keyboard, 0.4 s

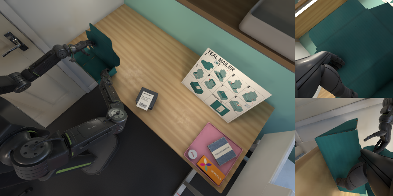R -275 912 509, 31 81 50, -75 -12 65, 19, tips 12 24 104, 18 55 105, 3 55 105, -10 55 102, -23 57 92. L -393 818 662, 44 86 26, -63 50 -59, 70, tips 13 2 105, 18 -81 105, 4 -81 105, -10 -81 102, -23 -79 90. Base. Camera 1736, 1 94 34, 100 -1 0

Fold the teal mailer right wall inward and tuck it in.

R> d4 r10 s1 k6 q1 l2 z6 L> a42 s20 middle 0 1 0
